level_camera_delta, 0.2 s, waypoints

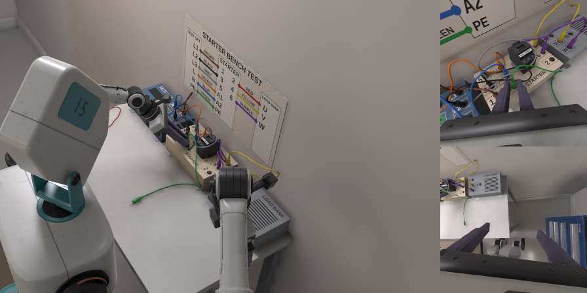R 115 904 669, 10 96 26, 39 20 -90, 128. L -14 1210 1312, 66 75 7, 11 0 -99, 19. Base. Camera 1309, 7 68 73, 100 -10 0

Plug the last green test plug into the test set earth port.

R500500500 L496491498500499502509 B500500500
